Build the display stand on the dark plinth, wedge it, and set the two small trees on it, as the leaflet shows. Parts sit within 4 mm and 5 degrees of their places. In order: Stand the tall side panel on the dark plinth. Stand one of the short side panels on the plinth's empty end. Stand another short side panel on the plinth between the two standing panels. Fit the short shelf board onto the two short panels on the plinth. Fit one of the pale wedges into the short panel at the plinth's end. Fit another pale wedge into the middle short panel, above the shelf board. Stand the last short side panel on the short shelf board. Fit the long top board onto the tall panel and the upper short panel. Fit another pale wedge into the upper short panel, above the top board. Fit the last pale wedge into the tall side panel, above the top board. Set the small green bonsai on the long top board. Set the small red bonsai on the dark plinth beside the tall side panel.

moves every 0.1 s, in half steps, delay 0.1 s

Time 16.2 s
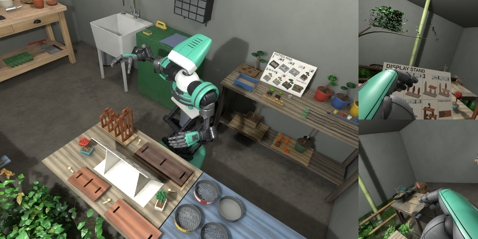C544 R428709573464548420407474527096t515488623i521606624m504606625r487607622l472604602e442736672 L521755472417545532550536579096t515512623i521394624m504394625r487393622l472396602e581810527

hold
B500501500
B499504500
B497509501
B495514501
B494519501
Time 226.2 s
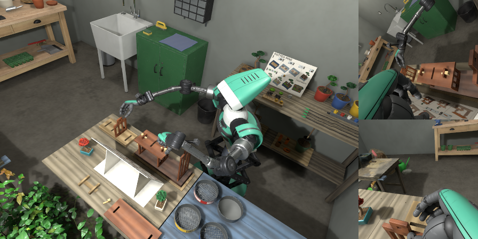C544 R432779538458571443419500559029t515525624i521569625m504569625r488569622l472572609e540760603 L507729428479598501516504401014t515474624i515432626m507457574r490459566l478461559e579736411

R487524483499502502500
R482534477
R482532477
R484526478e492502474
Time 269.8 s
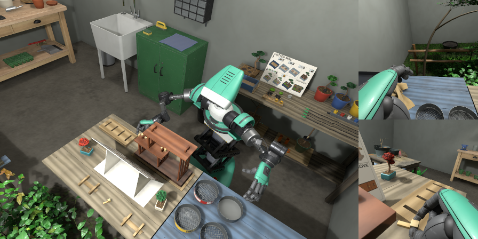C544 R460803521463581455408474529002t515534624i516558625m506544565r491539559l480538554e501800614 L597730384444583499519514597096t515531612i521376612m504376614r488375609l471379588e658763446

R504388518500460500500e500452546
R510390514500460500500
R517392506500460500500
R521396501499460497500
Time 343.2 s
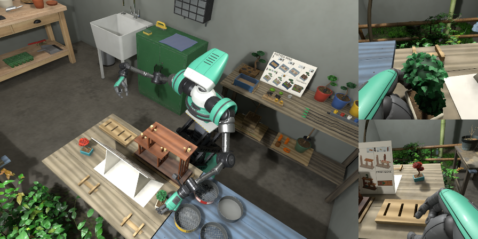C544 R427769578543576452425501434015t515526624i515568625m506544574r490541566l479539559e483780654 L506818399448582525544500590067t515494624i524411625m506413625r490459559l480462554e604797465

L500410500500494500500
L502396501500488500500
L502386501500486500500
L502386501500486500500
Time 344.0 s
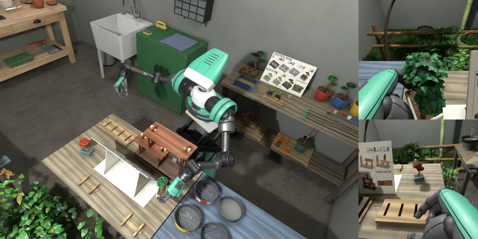C544 R427769578543576452425501434015t515526624i515568625m506544574r490541566l479539559e483780654 L506780399445582518530500595067t515494624i523411625m506413625r490459559l480462554e599786458

L499384502498486499500e470442477
L500386500500486500500
L499384502500486500500
L501386503500486500500
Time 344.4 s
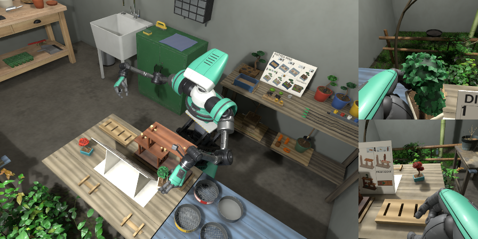C544 R427769578543576452425501434015t515526624i515568625m506544574r490541566l479539559e483780654 L506758399444582512521500598067t515494624i523411625m506413625r490459559l480462554e593774454

L501386503498486499500
L502388501500486500500
L501396503499488502500
L501408503499490502500
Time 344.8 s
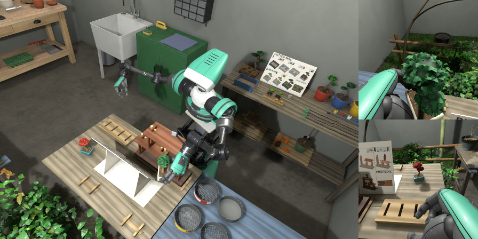C544 R427769578543577452425501434015t515526624i515568625m506544574r490541566l479539559e483780654 L506735399443582507511500599067t515494624i523411625m506413625r490459559l480462554e584760452

L502426501498490499500
L500444500
L500468500500496500500
hold
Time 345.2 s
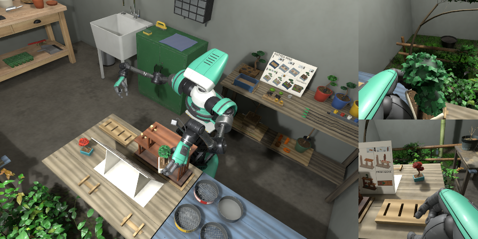C544 R427769578543576452425501434015t515526624i515568625m506544574r490541566l479539559e483780654 L507720399443582503505500600067t515494624i523411625m506413625r490459559l480462554e578748454

hold
hold
B500499501
B499494504
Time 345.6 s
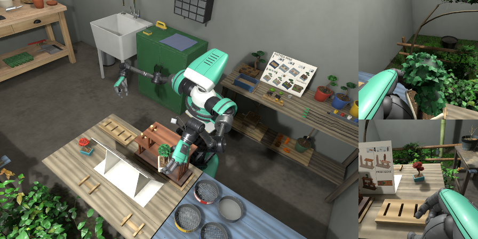C544 R427769578543576452425501434015t515526624i515568625m506544574r490541566l479539559e483780654 L506718399443582503504500600067t515494624i523411625m506413625r490459559l480462554e578746454

B497488508
B496481513
B495475518
B494468522
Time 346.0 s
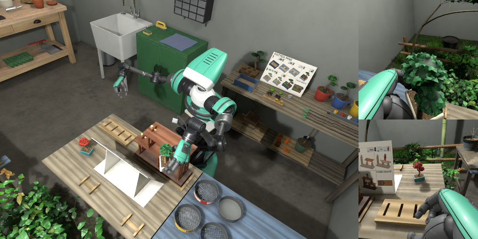C544 R425769578544577453427501432015t515526624i515568625m506544574r490541566l479539559e479780656 L508719401443582502502499600067t515494624i523411625m506413625r490459559l480462554e578746458

B492463526
B492458529
B491454533
B491449535
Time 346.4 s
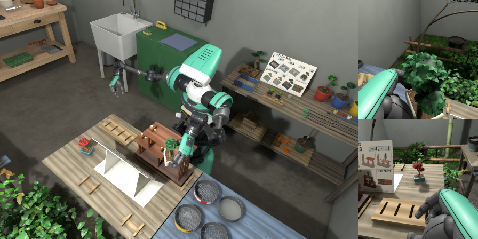C544 R419769580547577456432501427015t515526624i515568625m506544574r490541566l479539559e467780662 L514718410443582498495500600067t515494624i523411625m506413625r490459559l480462554e579746471

B490446538
B490443539
B489442541
B489441541
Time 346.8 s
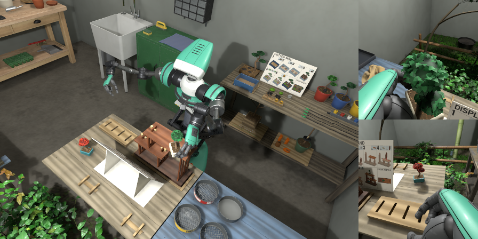C544 R408769583552577462440501420015t515526624i515568625m506544574r490541566l479539559e448780669 L521718423443582491485500599067t515494624i523411625m506413625r490459559l480462554e580746490

B489441542
B489441541
B489442541
B490444539
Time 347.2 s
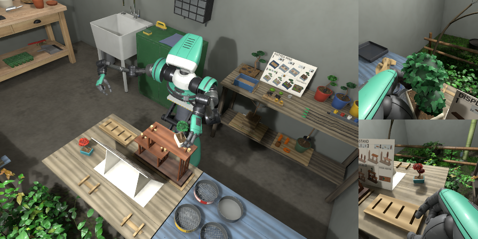C544 R396769584556577468450501414015t515526624i515568625m506544574r490541566l479539559e426780674 L527718438445582485473500596067t515494624i523411625m506413625r490459559l480462554e578746512

B490446537
B491450534
B491454532
B492460529
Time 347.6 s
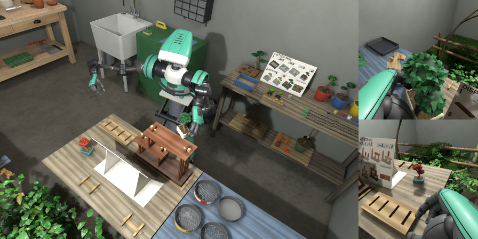C544 R385769584559576474459501409015t515526624i515568625m506544574r490541566l479539559e405780677 L530718453447582479463500593067t515494624i523411625m506413625r490459559l480462554e573746532

B493465525
B494470521
B495476517
B496483512
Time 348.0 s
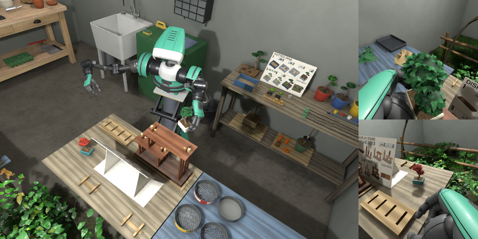C544 R378769583561576478466501406015t515526624i515568625m506544574r490541566l479539559e391780677 L532718463448582475456500590067t515494624i523411625m506413625r490459559l480462554e569746545

B498489507
hold
hold
hold
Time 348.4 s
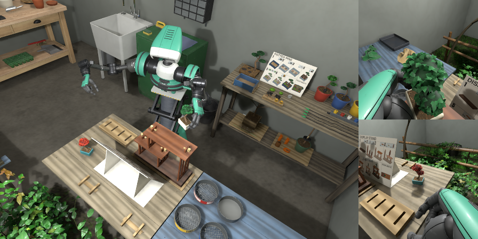C544 R375769583561576480468501405015t515526624i515568625m506544574r490541566l479539559e386780677 L532718467449582474454500589067t515494624i523411625m506413625r490459559l480462554e567746550

hold
hold
L499496504
hold
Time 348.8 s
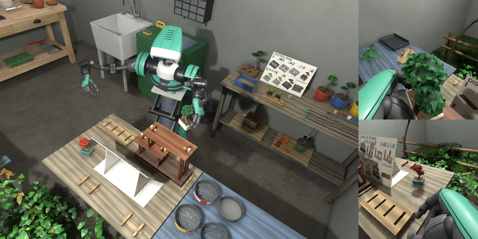C544 R375769583561577480468501405015t515526624i515568625m506544574r490541566l479539559e386780677 L533718467449582474454500589067t515494624i523411625m506413625r490459559l480462554e567746549

hold
L497502501500498500500
L481518500500490500500
L460540501500480500500
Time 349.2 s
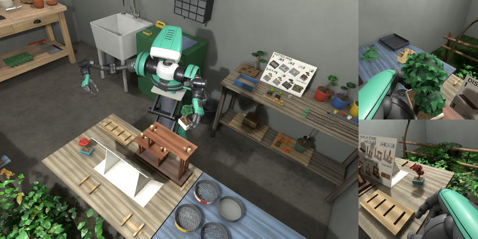C544 R375769583561576480468501405015t515526624i515568625m506544574r490541566l479539559e386780677 L533718467449582474454500589067t515494624i523411625m506413625r490459559l480462554e567747549

L439564499500470500500
L429578498500464500500
L429580498500466500500
L439574499500470500500
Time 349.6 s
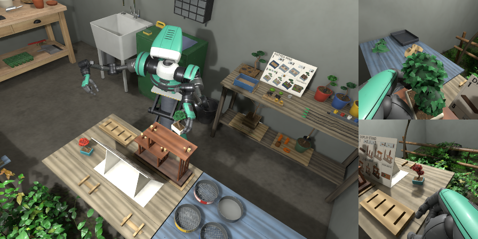C544 R375769583561577480468501405015t515526624i515568625m506544574r490541566l479539559e386780677 L522730466455582465438499578067t515494624i523411625m506413625r490459559l480462554e563754549

L461562502500480500500
L482550503
L497528501502498501500
L502510501
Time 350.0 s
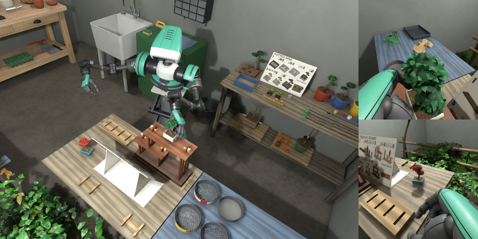C544 R375769583561576480468501405015t515526624i515568625m506544574r490541566l479539559e386780677 L513744465461582458427500568067t515494624i523411625m506413625r490459559l480462554e558762549

hold
hold
hold
hold
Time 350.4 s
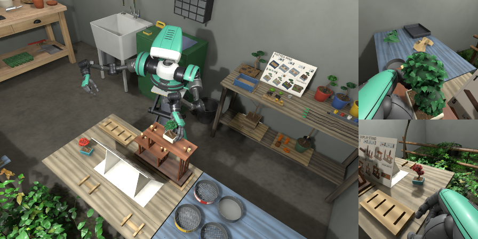C544 R375769583561576480468501405015t515526624i515568625m506544574r490541566l479539559e386780677 L513745465461582459427499568067t515494624i523411625m506413625r490459559l480462554e558762549

L499502502500498500500
L499506504
L499510504
L501512503
L501508503
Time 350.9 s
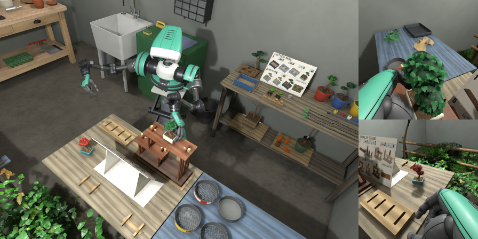C544 R375769583561576480468501405015t515526624i515568625m506544574r490541566l479539559e386780677 L513747466461582459426499567067t515494624i523411625m506413625r490459559l480462554e558763549

hold
L500502500
hold
Lt501481499i499510500m500509499l500501500
Lt500494500i500503500m500503500l500501500
Lt500501500i500499500m500499500l500499500
Lt500501500l500499500
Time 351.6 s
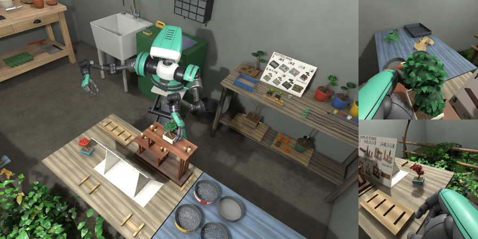C544 R375769583561576480468501405015t515526624i515568625m506544574r490541566l479539559e386780677 L513748466461582458426499567069t515496624i524411625m506412625r490459559l479462554e558764549

Lt500501500i500498500m500498500
Lt500502500i500497500m500497500
Lt500505500i500494500m500494500r500500501l501500501
Lt500507500i500494500m500493500r500501504l500500503
Lt500505500
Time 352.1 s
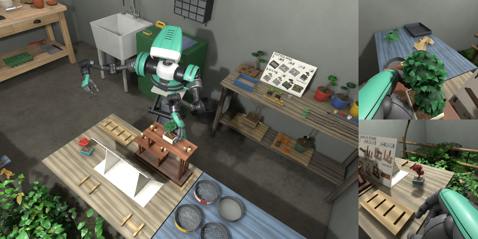C544 R375769583561576480468501405015t515526624i515568625m506544574r490541566l479539559e386780677 L513748466461582459426499567076t515498624i524407625m506408625r490459559l479461554e558764549

Li500499500r500500504l500500503
Lr500499503l500500503
Lr500500502l500500502
Lr500500502
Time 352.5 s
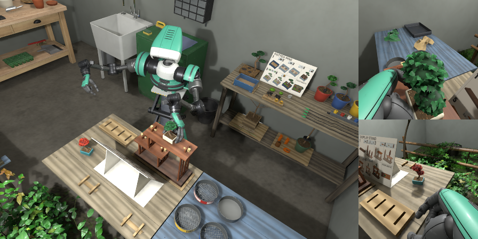C544 R375769583561576480468501405015t515526624i515568625m506544574r490541566l479539559e386780677 L513748466461582459426499567085t515504624i524403625m506403625r491460564l479462558e558764549

hold
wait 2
L503494503
L511478512
L520458521e514478496
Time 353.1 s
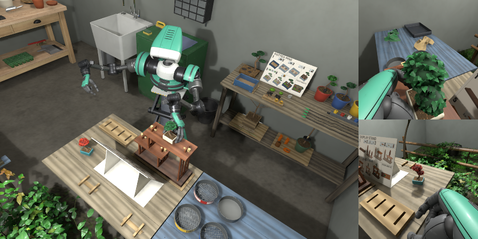C544 R375769583561576480468501405015t515526624i515568625m506544574r490541566l479539559e386780677 L514747466461582459426499567085t515504624i524403625m506403625r491460565l478462559e558764549

L527442528
L530438531
L527434540498500499500
L521432551494502500500
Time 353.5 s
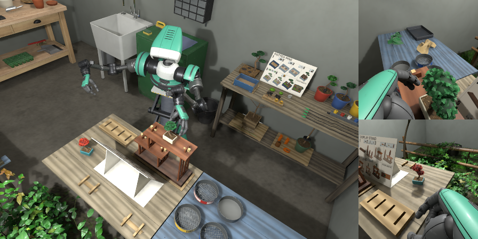C544 R375769583561576480468501405015t515526624i515568625m506544574r490541566l479539559e386780677 L519736472461582458426499567085t515504624i524403625m506403625r491460565l478462559e561760549

L505432567487506500500
L484440579481508500500
L453470579475510500500
L426504566473510499500e495534503
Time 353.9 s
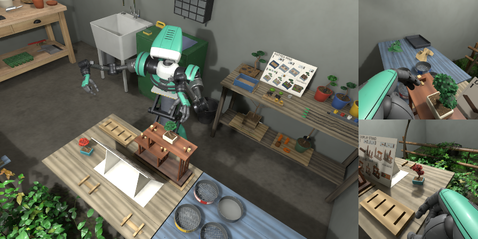C544 R375769583561576480468501405015t515526624i515568625m506544574r490541566l479539559e386780677 L518723486459577451428506570085t515503624i524403625m506403625r491460565l478462559e563757549

L408540543473512499500e490546505
L406558524475512500500e491554510
L413572503474512502500e496562513
L427576486474510502500e503560516
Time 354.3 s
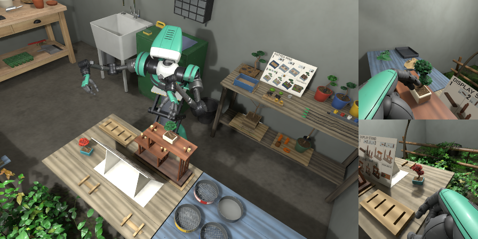C544 R375769583561576480468501405015t515526624i515568625m506544574r490541566l479539559e386780677 L503729493456568441433519572085t515503624i524403625m506403625r491460565l478462559e562766550

L443572469479510501500
L459560457483508501500
L470546456
L478532465
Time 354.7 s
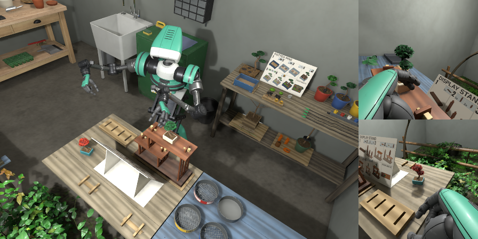C544 R375769583561576480468501405015t515526624i515568625m506544574r490541566l479539559e386780677 L489744486452558434438530572085t515504624i524403625m506403625r491460565l478462559e562776553

L485514480
hold
hold
hold
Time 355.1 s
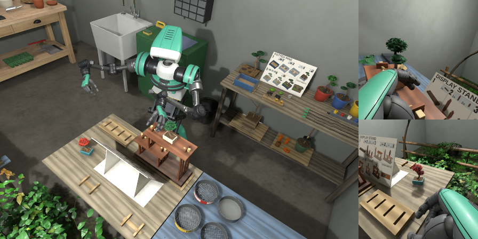C544 R375769583561576480468501405015t515526624i515568625m506544574r490541566l479539559e386780677 L487747482451557434438531572085t515504624i524403625m506403625r491460565l478462559e561778553

hold
L505500497t500497500i500503500m500502500
L508500496t500491500i500509500m500508500
L508500496t500488500i500512500m500512500
L508500496497500501500t500496500i500501500m500503500
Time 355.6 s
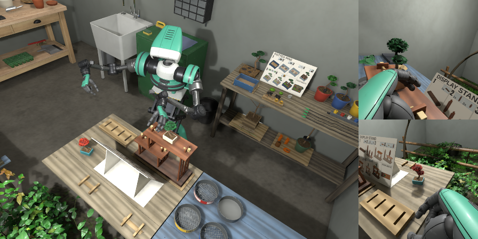C544 R375769583561576480468501405015t515526624i515568625m506544574r490541566l479539559e386780677 L488747482452557434438531572074t515498625i524409625m506408625r491460565l478462559e561778553

L508500496t500489500i499505500m500505499r500500499l500499499
L506500496t500499500i500503500m500502500r500500501l500499500
L505498497t500497500m500505500
L505500497t500493500i500504500m500505500r499500500
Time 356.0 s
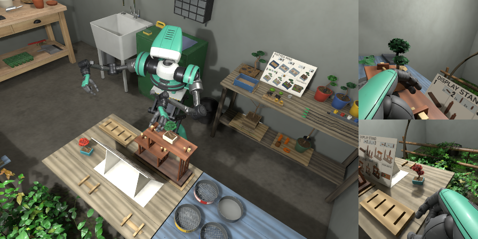C544 R375769583561576480468501405015t515526624i515568625m506544574r490541566l479539559e386780677 L489747481451556433438531572060t515490625i524415625m506414625r491460566l478461559e562778554

Lt501478497i499510499m500510498r499500497l501500498
Lt500498500i500502500m500502500r499500500l501500500
Lt499507500i500497500m500497501r500500501
Lt499514500m500495501
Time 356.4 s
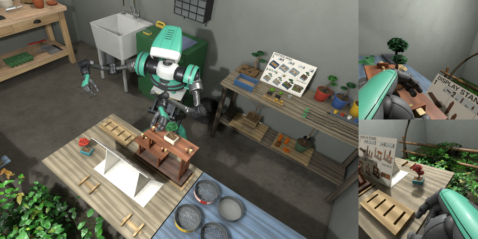C544 R375769583561576480468501405015t515526624i515568625m506544574r490541566l479539559e386780677 L489747481451556433438531572045t516481624i523421625m506421625r490460565l479461558e563778554

Lt499507500
hold
L499498502t500499500
L494494513
L491488527e497492497
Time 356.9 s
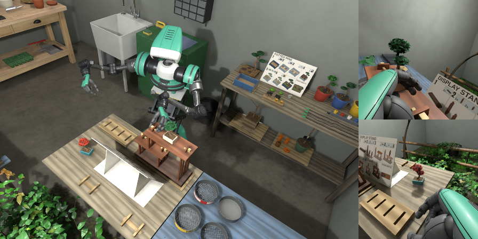C544 R375769583561576480468501405015t515526624i515568625m506544574r490541566l479539559e386780677 L490747481451556433438531572059t515491624i523416625m506417625r490460566l479461559e563778554

L505478544t500499500
L522470554
L514470553
L491476547
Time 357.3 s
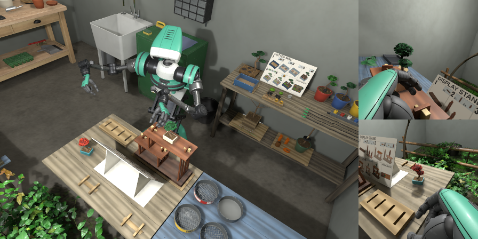C544 R375769583561576480468501405015t515526624i515568625m506544574r490541566l479539559e386780677 L490743488451556433438531572058t515490624i523416625m506417625r490460566l479461559e564777553

L457496553
L435520563e453502497
L426538570e449508500
L431548568e452516505
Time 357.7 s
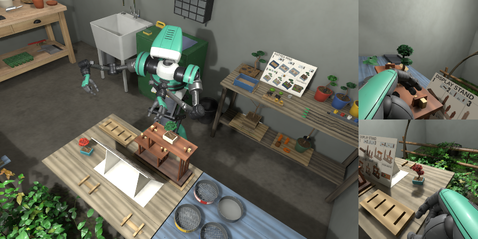C544 R375769583561577480468501405015t515526624i515568625m506544574r490541566l479539559e386780677 L486741498451556433438531572058t515490624i523416625m506417625r490460566l479461559e558777553

L442564561e460528512
L453576548e475534517
L477588520503502499500e506540521
L503594491e533542521
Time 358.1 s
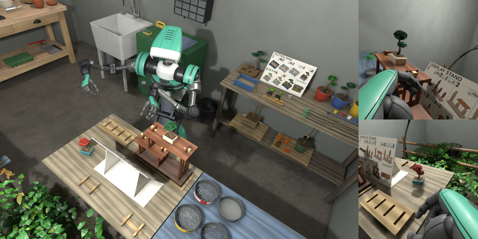C544 R375769583561576480468501405015t515526624i515568625m506544574r490541566l479539559e386780677 L471755512451556433437531572058t515490624i523416625m506417625r490460566l479461559e550782555

L525588464e553536518
L530572447e553524513
L511552442e527512509
L486538447e497504503
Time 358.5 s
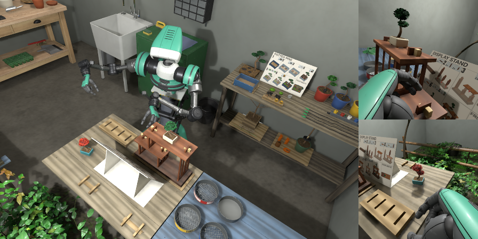C544 R375769583561576480468501405015t515526624i515568625m506544574r490541566l479539559e386780677 L474772506452557434438531572058t515490624i523416625m506417625r490460566l479461559e559789558

L472526457e481500500
L476518465e480498498
L485508480
hold
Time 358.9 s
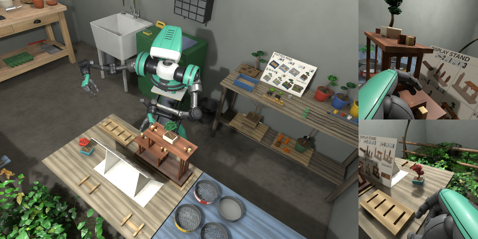C544 R375769583561576480468501405015t515526624i515568625m506544574r490541566l479539559e386780677 L471778497451557434438531572058t515490624i523416625m506417625r490460566l479461559e557790559

L500498500
hold
L503500499
L508498494
L515496488
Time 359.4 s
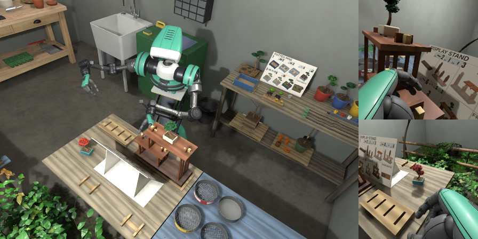C544 R375769583561576480468501405015t515526624i515568625m506544574r490541566l479539559e386780677 L470779496451557434438531572058t515490624i523416625m506417625r490460566l479461559e556790559

L515498486
L514500490
L511500493
L508498494
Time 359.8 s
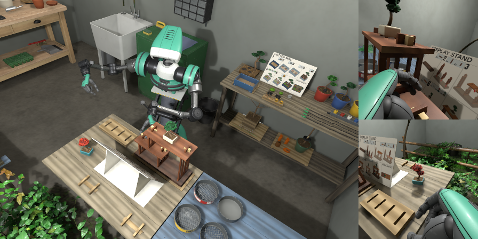C544 R375769583561576480468501405015t515526624i515568625m506544574r490541566l479539559e386780677 L472778493451557434438531572058t515490624i523416625m506417625r490460566l479461559e559789559

hold
hold
hold
L496494513
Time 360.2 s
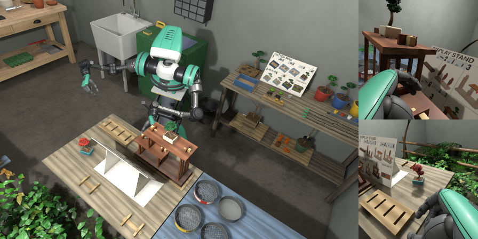C544 R375769583561576480468501405015t515526624i515568625m506544574r490541566l479539559e386780677 L473778493451557434438531572058t515490624i523416625m506417625r490460566l479461559e559789559

L493488529
L507480549e506500500
L532476563e527500502
L558478566e550502508
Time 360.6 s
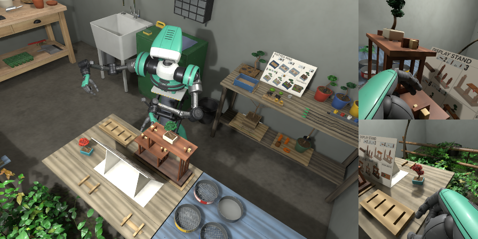C544 R375769583561576480468501405015t515526624i515568625m506544574r490541566l479539559e386780677 L474776499451557434438531572058t515490624i523416625m506417625r490460566l479461559e559790559

L576482557e565502513
L592478528e584494515
L602470498e591482517
L600456472e589470517
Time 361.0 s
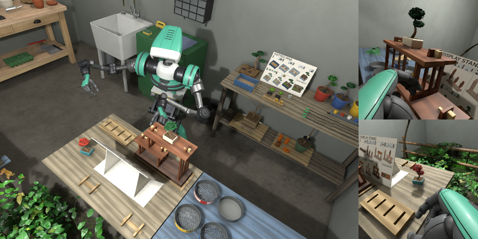C544 R375769583561576480468501405015t515526624i515568625m506544574r490541566l479539559e386780677 L490771508451557434438531572058t515490624i523416625m506417625r490460566l479461559e572790561

L593448459e579462516
L587440453500498500500e568458512
L584438450e563458514
L585436452e558456517
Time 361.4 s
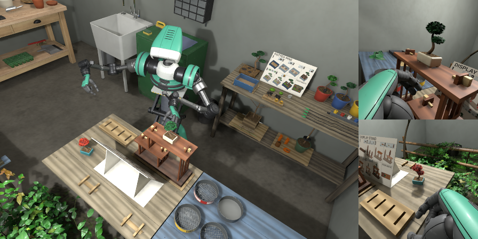C544 R375769583561576480468501405015t515526624i515568625m506544574r490541566l479539559e386780677 L506762501451557434438531572058t515490624i523416625m506417625r490460566l479461559e589783564

L588436455e558458523
L591438460e556456527
L593438466500500500500
L595442472
